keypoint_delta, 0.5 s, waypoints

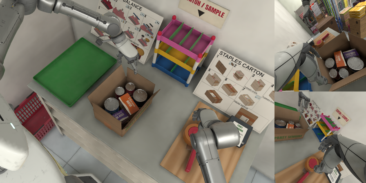R 304 902 370, 0 100 0, 2 0 100, 59, tips 12 13 134, 25 88 136, 7 89 136, -12 89 131. L 12 936 684, 0 100 0, -81 0 59, 55, tips 11 -2 134, 16 -99 136, 7 -47 80, -11 -44 71. Base. Camera 2024, 6 86 51, 100 -6 0

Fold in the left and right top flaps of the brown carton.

R500500500499500455500500544t494452486i500551479m500548481r500543484 L500500500503500497496500502t500500500i500500500m500500499r500500499 B500500500
